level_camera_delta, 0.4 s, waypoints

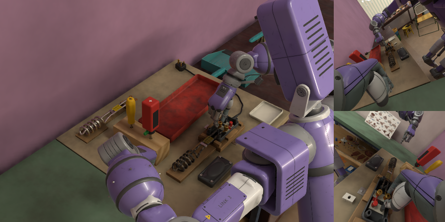R 210 1023 1169, 1 100 0, -70 1 -71, 7, tips 14 32 124, 16 64 125, 7 44 65, -10 42 57. L -38 945 829, 0 100 0, -49 0 -87, 0, tips 21 -44 80, 17 -46 124, 6 -44 75, -10 -40 66. Base. Camera 1926, 1 64 77, 100 -2 0

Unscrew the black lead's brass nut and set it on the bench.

R501501500500579500501t502498500i500499500m500500501r500499501 L500500500500500500500t500500499i499499501m500500501r500500501 B500500500
